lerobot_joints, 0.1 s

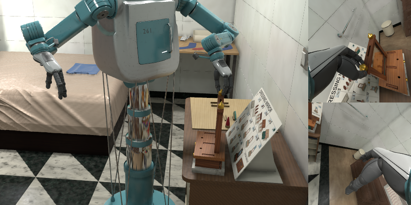R joints -43 33 71 123 76 -84 -22, 189 -541 395, -1 1 -100, 100 -1 -1, 96, tips 15 -12 123, 21 106 124, 4 106 125. L joints 47 39 -71 118 21 -77 64, 429 118 305, 3 0 -100, -98 17 -3, 21, tips 15 -28 124, 24 -64 126, 6 -62 125. Torso joints 554. Base. Camera 1310 -1065 832, -69 62 -38, 66 75 1
{"right_j1.pos": -42.7, "right_j2.pos": 32.6, "right_j3.pos": 71.4, "right_j4.pos": 123.1, "right_j5.pos": 75.7, "right_j6.pos": -83.6, "right_j7.pos": -21.5, "right_grip.pos": 100, "right_thumb_x.pos": 15.0, "right_thumb_y.pos": -12.0, "right_thumb_z.pos": 123.1, "right_index_x.pos": 21.2, "right_index_y.pos": 105.7, "right_index_z.pos": 124.2, "right_middle_x.pos": 4.0, "right_middle_y.pos": 106.3, "right_middle_z.pos": 125.3, "left_j1.pos": 46.8, "left_j2.pos": 39.0, "left_j3.pos": -71.3, "left_j4.pos": 118.0, "left_j5.pos": 20.9, "left_j6.pos": -77.2, "left_j7.pos": 64.3, "left_grip.pos": 21, "left_thumb_x.pos": 15.1, "left_thumb_y.pos": -27.7, "left_thumb_z.pos": 124.4, "left_index_x.pos": 23.7, "left_index_y.pos": -64.2, "left_index_z.pos": 125.7, "left_middle_x.pos": 6.5, "left_middle_y.pos": -62.4, "left_middle_z.pos": 125.0, "t1.pos": 554.2, "forward.pos": 0.0, "left.pos": 0.0, "turn_left.pos": 0.0}

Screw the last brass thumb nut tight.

{"right_j1.pos": -42.7, "right_j2.pos": 32.6, "right_j3.pos": 71.3, "right_j4.pos": 123.1, "right_j5.pos": 75.7, "right_j6.pos": -83.6, "right_j7.pos": -21.5, "right_grip.pos": 100, "right_thumb_x.pos": 15.0, "right_thumb_y.pos": -12.0, "right_thumb_z.pos": 123.1, "right_index_x.pos": 21.2, "right_index_y.pos": 105.6, "right_index_z.pos": 124.3, "right_middle_x.pos": 4.0, "right_middle_y.pos": 106.3, "right_middle_z.pos": 125.3, "left_j1.pos": 48.8, "left_j2.pos": 42.7, "left_j3.pos": -72.8, "left_j4.pos": 117.1, "left_j5.pos": 27.4, "left_j6.pos": -66.5, "left_j7.pos": 53.2, "left_grip.pos": 4, "left_thumb_x.pos": 16.1, "left_thumb_y.pos": -36.7, "left_thumb_z.pos": 122.4, "left_index_x.pos": 23.7, "left_index_y.pos": -58.6, "left_index_z.pos": 123.9, "left_middle_x.pos": 5.7, "left_middle_y.pos": -61.7, "left_middle_z.pos": 124.0, "t1.pos": 554.3, "forward.pos": 0.1, "left.pos": -0.1, "turn_left.pos": 0.0}
